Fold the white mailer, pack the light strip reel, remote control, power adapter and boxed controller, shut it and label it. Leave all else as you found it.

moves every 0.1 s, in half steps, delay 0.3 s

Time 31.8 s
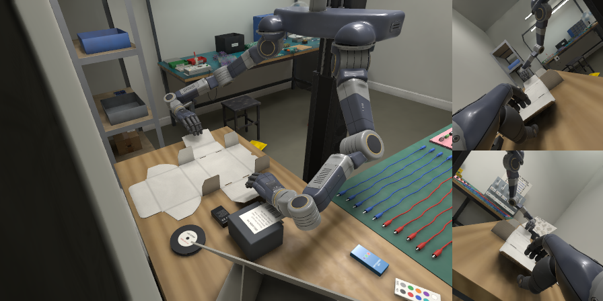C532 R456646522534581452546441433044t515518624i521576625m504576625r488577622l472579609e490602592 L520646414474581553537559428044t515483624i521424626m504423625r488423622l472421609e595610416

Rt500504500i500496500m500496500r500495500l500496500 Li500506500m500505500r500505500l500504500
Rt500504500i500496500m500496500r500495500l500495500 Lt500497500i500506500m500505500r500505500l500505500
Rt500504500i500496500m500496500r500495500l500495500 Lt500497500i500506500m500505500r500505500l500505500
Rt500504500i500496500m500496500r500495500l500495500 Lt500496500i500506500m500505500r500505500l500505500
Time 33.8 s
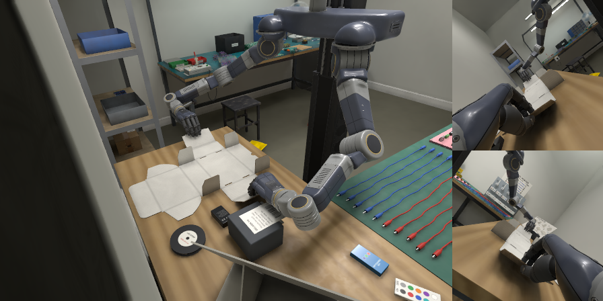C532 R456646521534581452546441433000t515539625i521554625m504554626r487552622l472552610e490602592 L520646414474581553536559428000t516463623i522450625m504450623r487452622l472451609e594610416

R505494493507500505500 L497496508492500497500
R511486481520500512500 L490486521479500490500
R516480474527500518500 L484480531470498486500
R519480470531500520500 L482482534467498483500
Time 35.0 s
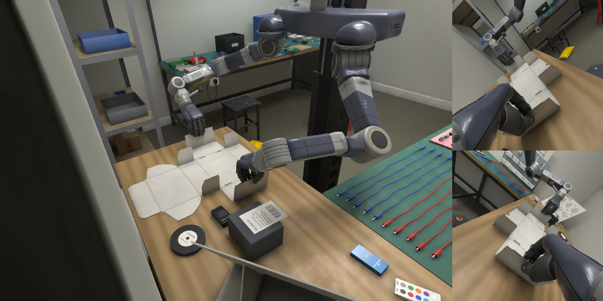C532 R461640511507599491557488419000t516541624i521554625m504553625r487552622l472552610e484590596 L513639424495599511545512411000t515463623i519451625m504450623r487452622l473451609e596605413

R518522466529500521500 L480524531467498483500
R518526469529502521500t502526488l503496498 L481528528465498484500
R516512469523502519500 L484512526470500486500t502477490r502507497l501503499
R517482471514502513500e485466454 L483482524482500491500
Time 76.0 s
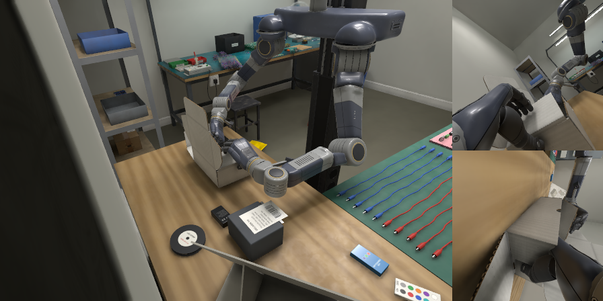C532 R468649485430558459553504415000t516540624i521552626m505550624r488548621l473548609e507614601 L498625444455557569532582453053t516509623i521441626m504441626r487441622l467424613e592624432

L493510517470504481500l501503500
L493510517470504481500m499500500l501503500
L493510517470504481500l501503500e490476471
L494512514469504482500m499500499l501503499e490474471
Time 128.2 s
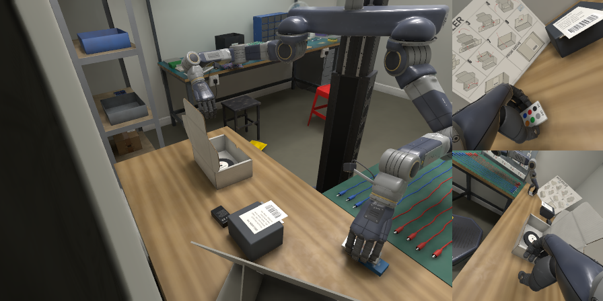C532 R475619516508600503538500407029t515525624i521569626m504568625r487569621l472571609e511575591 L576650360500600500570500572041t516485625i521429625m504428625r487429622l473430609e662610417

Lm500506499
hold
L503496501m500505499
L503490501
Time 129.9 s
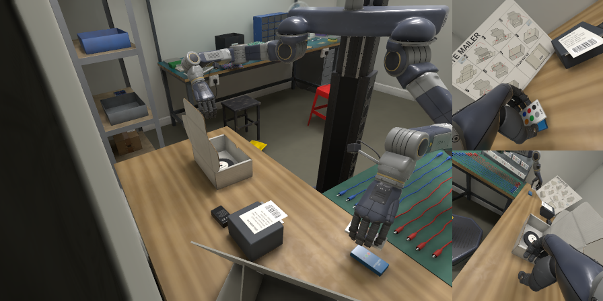C532 R475619516508600503538500407029t515525624i521569626m504568625r487569621l472571609e511575591 L576635361500600500570500572039t516481624i521427625m504427625r488427622l473431609e663604412

L428492584500508500500e448498491
L429492586500508500500e444496491
L430492583500508500500e438494493
L430492583500508500500e433494496
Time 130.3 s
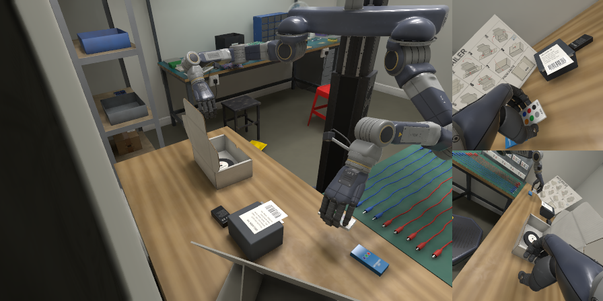C532 R475619516508600503538500407029t515525624i521569626m504568625r487569621l472571609e511575591 L561634377500600500573500568039t516481624i521427625m504427625r488427622l473431609e654605411

L430492583500508500500e429490498
L430492583500508500500e427488502
L430490583499508503500e422486506
L430490583499508503500e420486511
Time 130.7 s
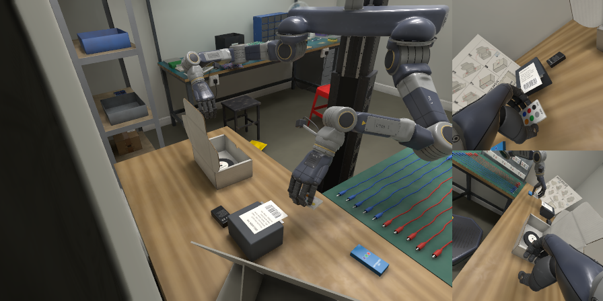C532 R475619516508600503538500407029t515525624i521569626m504568625r487569621l472571609e511575591 L545632396500600500577500563039t516481624i521427625m504427625r488427622l473431609e641604409

L429492581500508500500e419482517
L430494583500508500500e418480524
L430494583501508502500e421480529
L430494583501506502500e422480536
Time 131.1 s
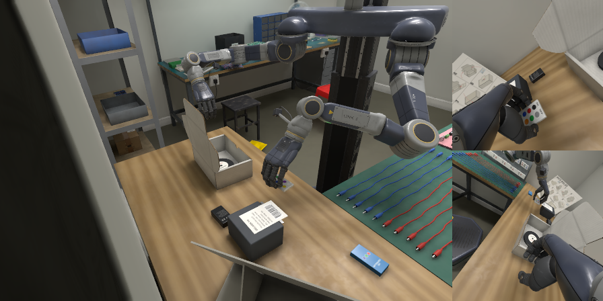C532 R475619516508600503538500407029t515525624i521569626m504568625r487569621l472571609e511575591 L528631414500600500581500558039t516481624i521427625m504427625r488427622l473431609e624601411

L430494583501506502500e421478543
L430496583501508502500e424478550
L432496582499508503500e427476555
L432496582498508501500e431474562
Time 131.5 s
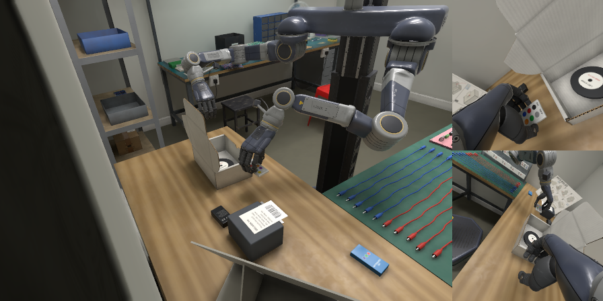C532 R475619516508600503538500407029t515525624i521569626m504568625r487569621l472571609e511575591 L512630433500600500584500554039t516481624i521427625m504427625r488427622l473431609e606596417

L430498583500508500500e433472570
L436498577501508502500e440472571
L463498546
L491498513
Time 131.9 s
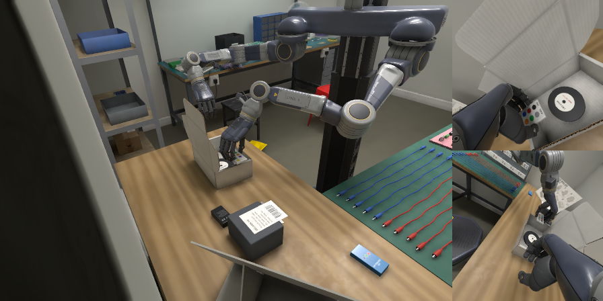C532 R475619516508600503538500407029t515525624i521569626m504568625r487569621l472571609e511575591 L496629451500600500587500549039t516481624i521427625m504427625r488427622l473431609e589591429

L504498498
hold
hold
hold
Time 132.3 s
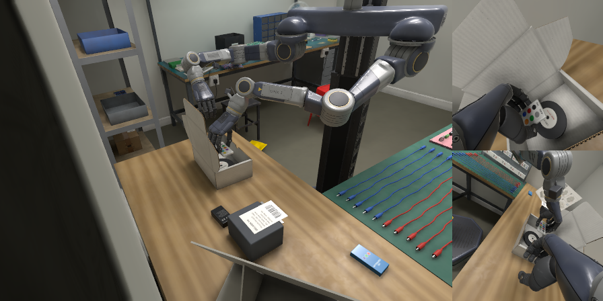C532 R475619516508600503538500407029t515525624i521569626m504568625r487569621l472571609e511575591 L486629462500600500589500546039t516481624i521427625m504427625r488427622l473431609e581587439

L505530493
L509560487
L508572489
L504572495
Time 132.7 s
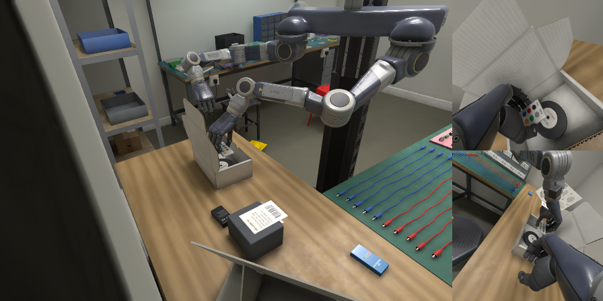C532 R475619516508600503538500407029t515525624i521569626m504568625r487569621l472571609e511575591 L486629462500600500589500546039t516481624i521427625m504427625r488427622l473431609e581587439

L504560500498500501500
L503542501
L503520501
hold
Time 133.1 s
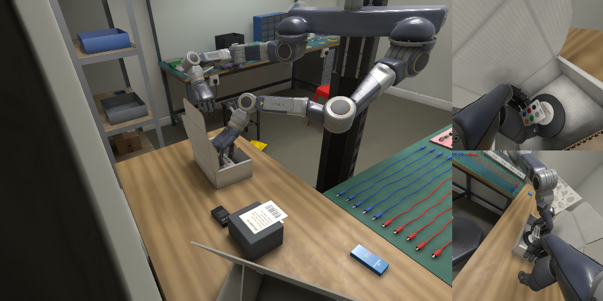C532 R475619516508600503538500407029t515525624i521569626m504568625r487569621l472571609e511575591 L487644460500600500589500546039t516481624i521427625m504427625r488427622l473431609e584594440

hold
Rt500496500i500504500m500505500r500505500l500505500 Lt499489498i500506499m500504499r500502499
Rt500487500i500512500m500513500r500513500l500512500 Lt500496500i500502500m500501500r500501500
Rt500485500i500514500m500515500r500514500l501512500 Lt500501500i500499500m500499500r500499500l500499500
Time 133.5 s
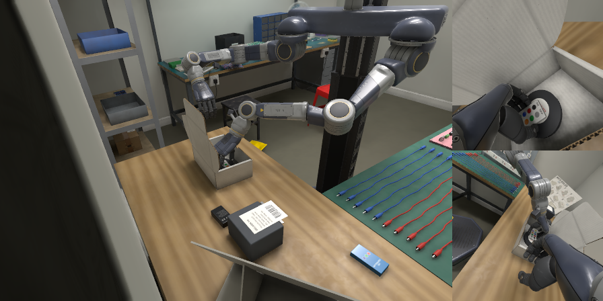C532 R475619516508600503538500407029t515525624i521569626m504568625r487569621l472571609e511575591 L487650460499600500589501546039t515481624i521427625m504427625r488427622l473431609e585596441

Rr500510500 Lt500502500i500498500m500498500r500497500l500497500
Ri500505500l500504500 Lt500503500i500497500m500496500r500496500l500496500
Rl500503500 Lt500503500i500497500r500496500l500496500
Lt500503500i500497500m500497500
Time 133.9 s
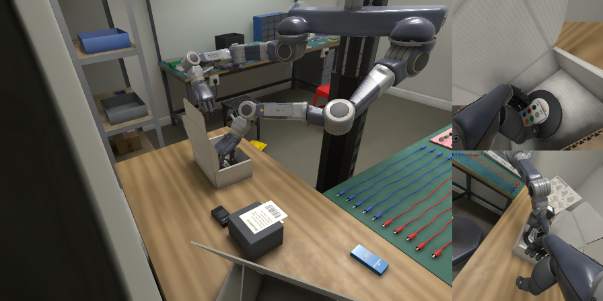C532 R475619516508600503538500407054t515513624i521581626m504582625r487582621l473583609e511575591 L487650460499600500589501546041t516483624i521426625m504426625r488426622l473431609e585596441

Rl500501500 Lt500503500i500497500m500498500r500499500
Lt500503500m500498500
Lt500503500
L504498500t500503500
L504480500i500499500e495488496
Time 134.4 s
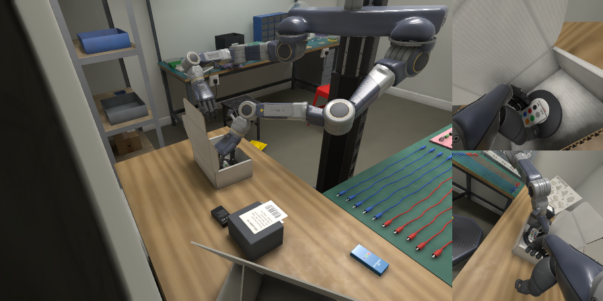C532 R475619516508600503538500407060t515509624i521584626m504584625r487584621l473587609e511575591 L487650460499600500589501546048t516485624i521422625m504422625r488422622l473426609e585596441

L503454501t500501500e493476490
L503424501t500498500r500498500l500493500
L505404497l500492500
L514402488
R505498493500502500500 L528414475
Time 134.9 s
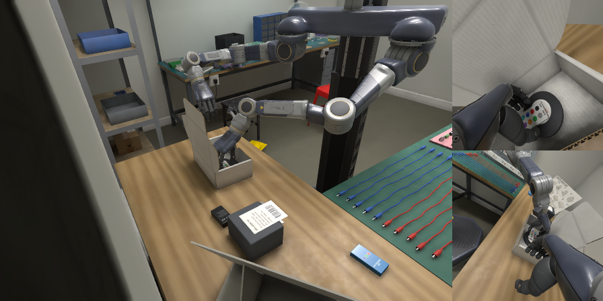C532 R475619516508600503538500407060t515509624i521584626m504584625r487584621l473587609e511575591 L487645460500600500589501546051t515488624i521421625m504422625r488422622l472426609e584594440

R521498458501510502500 L551450451502498499500e531492446
R540500419499520503500 L569484433502496499500
R548500401499524503500e484502481 L577504422499494498500
R547498399499524503500e475492472 L579508422
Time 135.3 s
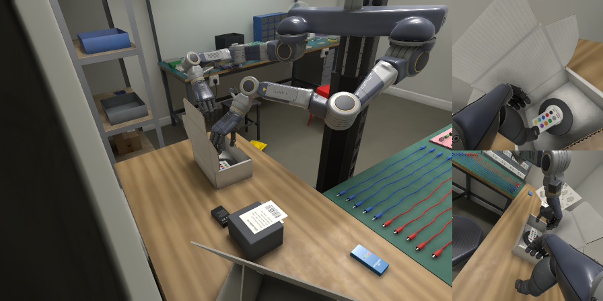C532 R475619516508600503537500407060t515509624i521584626m504584625r487584621l473587609e511575591 L490625457499600499589501546049t516486624i521421625m504421625r487420622l472419609e584588434

R545498403499524503500e469488466 L579508426500496500500
R545500403499526503500e465486457 L577506427502496499500
R547498402500526504500e460480448 L576506425501496497500
R548498401500526504500e457476439 L576506425499496498500
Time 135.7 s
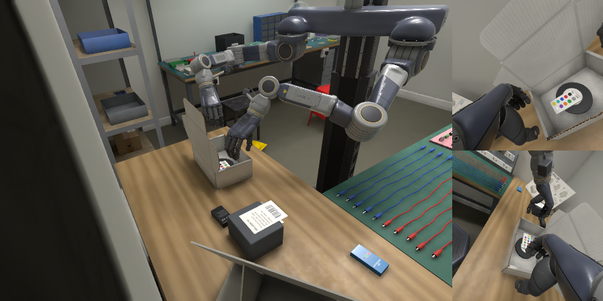C532 R484619495507600502521501402060t515509624i521584626m504584625r487584621l473587609e508575587 L506624441500600499587501549049t516486624i521421625m504421625r487420622l472419609e598592421

R546500400497524504500e456470423 L576506425500496500500
R546500400497524504500e459474415 L578506424500496500500
R547498402499526503500e462474400 L578506424500496500500
R546498400499526503500 L576504425500496500500
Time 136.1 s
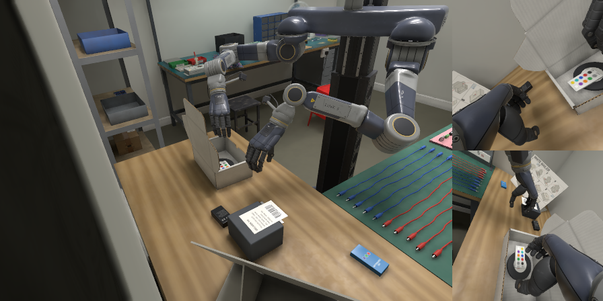C532 R494619474505600502502502400060t515509624i521584626m504584625r487584621l473587609e499570576 L522626425500600499586500551049t516486624i521421625m504421625r487420622l472419609e616598412

R546500400500524504500 L576506425501496497500e576510495
R544500401500526504500 L576504425499496498500e574504500
R539502401497528504500 L576506425500496500500e572508506
R535504401497528504500 L576506425500496500500e567508508
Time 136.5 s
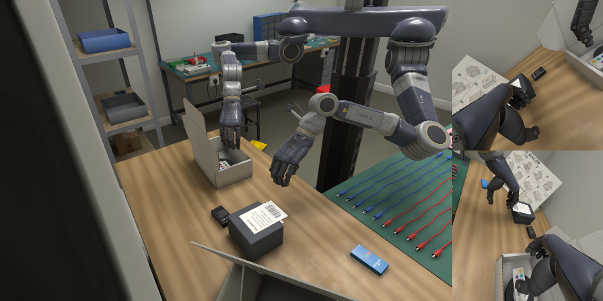C532 R503620451504600501483501401060t515509624i521584626m504584625r487584621l473587609e491564554 L539627408499600500584501554049t516486624i521421625m504421625r487420622l472419609e635603409

R519510401499532503500 L576504425500496500500e562504511
R499518402499534503500 L575506428500496500500e556502512
R475528412499536503500 L575506428500496500500
R455534424498538501500 L575506426500496500500
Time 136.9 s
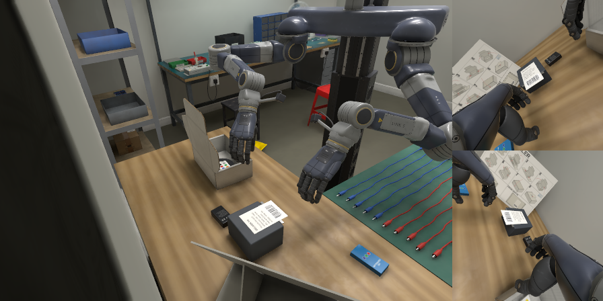C532 R512620429501600500464501407060t515509624i521584626m504584625r487584621l473587609e490563527 L556629390500600500582500557049t516486624i521421625m504421625r487420622l472419609e652605410

R436538436498538501500 L575504426500496500500
R422542443500538500500e540522437 L571504432499496498500e535492507
R415544447500536500500e547522438 L543500460
R419540456498534501500e550524441 L514500488500498500500
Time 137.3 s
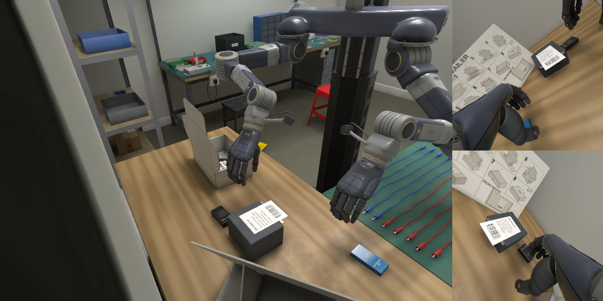C532 R508626409500600500440500420060t515509624i521584626m504584625r487584621l473587609e498566505 L573630373499600500581501559049t516486624i521421625m504421625r487420622l472419609e664606413

R448526477498522501500
hold
L498496505
R498498505
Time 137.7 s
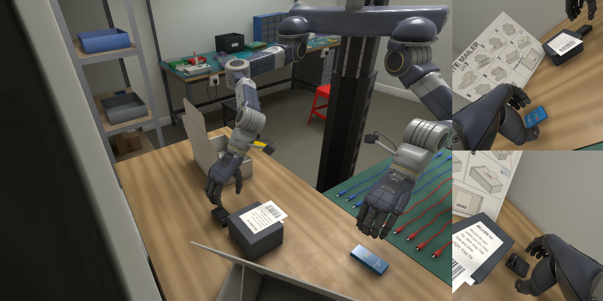C532 R491635396500600500421501439060t515509624i521584626m504584625r487584621l473587609e508571491 L583631364500600500580500561049t516486624i521421625m504421625r487420622l472419609e669605415

hold
hold
R499500503 L499498503
R498500505
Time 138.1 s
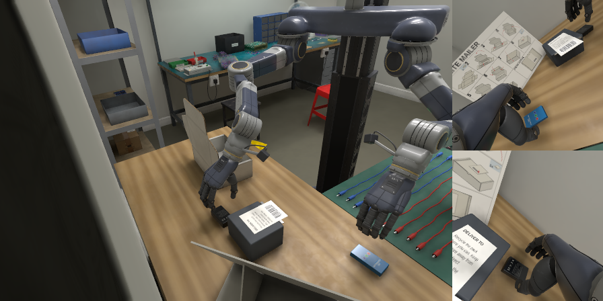C532 R488637395500600500419500442060t515509624i521584626m504584625r487584621l473587609e509572490 L582631364500600500579500561049t516486624i521421625m504421625r487420622l472419609e669605415

hold
hold
L499498503
hold
R497510504
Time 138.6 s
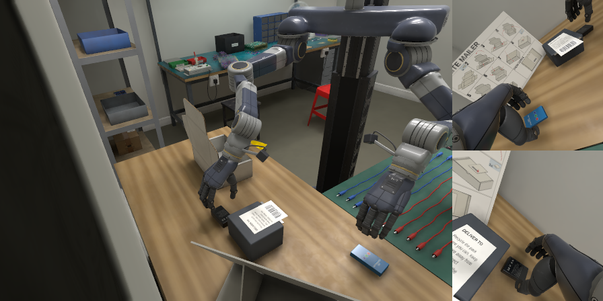C532 R488637395500600500419500442060t515509624i521584626m504584625r487584621l473587609e509572490 L582631364500600500579500561049t516486624i521421625m504421625r487420622l472419609e669605415

R495534507
R495548507500502500500
R496544505
R500538504
R502536504
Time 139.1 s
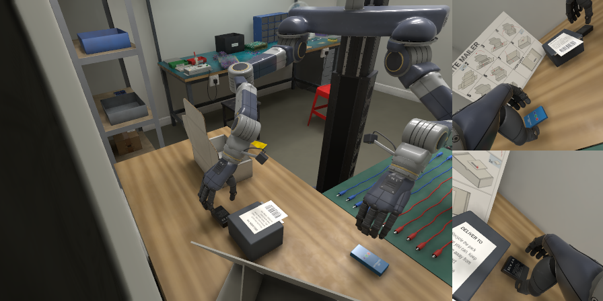C532 R487640396500600500419500442060t515509624i521584626m504584625r487584621l473587609e509574490 L582631364500600500579500561049t516486624i521421625m504421625r487420622l472419609e668605415

R500530504
R499512503
hold
hold
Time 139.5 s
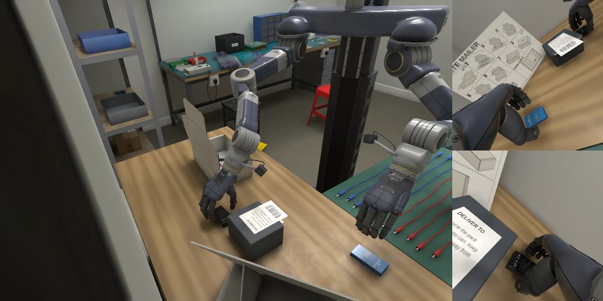C532 R487650396500600500418500442060t515509624i521584626m504584625r487584621l473587609e512579489 L582631364500600500579500561049t516486624i521421625m504421625r487420622l472419609e668605415

hold
hold
hold
R502496504
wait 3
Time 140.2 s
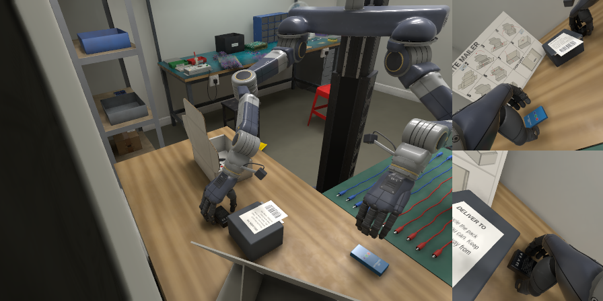C532 R487652396500600500418500442060t515509624i521584626m504584625r487584621l473587609e512580489 L582631364500600500579500561049t516486624i521421625m504421625r487420622l472419609e668605415

Rt500509500i500492500m500492500r500491500l500492500
Rt500512500i500489500m500488500r500488500l500489500
Rt500512500i500489500m500488500r500488500l500490500
Rt500510500i500487500m500488500r500488500l500490500
Rt500499500i500496500m500501500r500495500l500494500
Rt500508498i500497499m500501499r501499500
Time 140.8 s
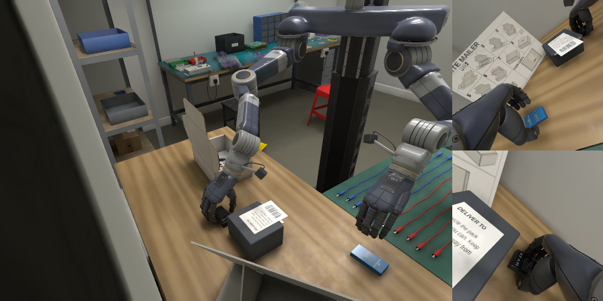C532 R487652396500600500418500442046t515516624i521578626m504577625r487577621l473579610e512580489 L582631364500600500579500561049t516486624i521421625m504421625r487420622l472419609e668605415

Rt501518496i500495498m500500499r501499500
Rt501522495i500492498m500496499r501498499
Rt501519496i500490498r500497499
Rt500520495i500487497m500493498l500498500
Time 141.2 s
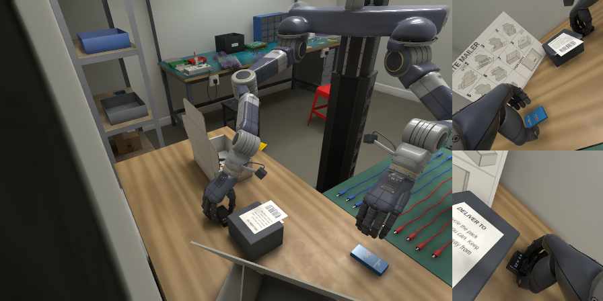C532 R487651396500600500418500442040t515517625i521572626m504573625r487570622l473570609e512580489 L582631364500600500579500561049t516486624i521421625m504421625r487420622l472419609e668605415

R499480503
R500450504e487472502
R510428511m501494499e478458509
R525426523
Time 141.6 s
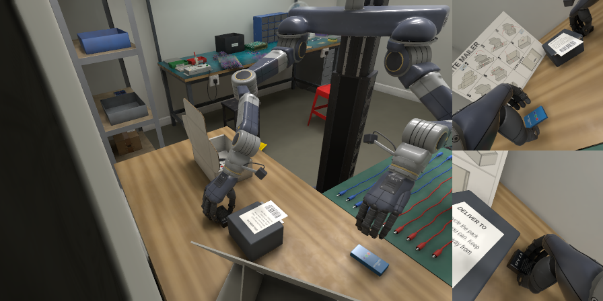C532 R487652396500600500418500442037t516521624i521573626m504572625r487571622l473570609e512580489 L582631364500600500579500561049t516486624i521421625m504421625r487420622l472419609e668605415

R546440537500502500500
R567460551500504500500
R578472561500504500500e475480531
R583478565500504500500e482482523
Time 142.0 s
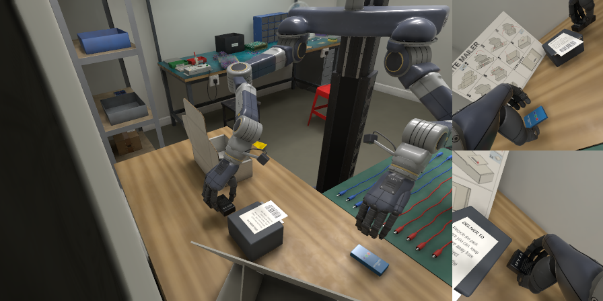C532 R490639398500600500418500442037t516520624i521572626m504572625r487571622l473568609e507573492 L582631364500600500579500561049t516486624i521421625m504421625r487420622l472419609e668605415

R578478570502506499500e483484524
R570480576501506497500e482486527
R546482586502506499500
R512482595502506499500
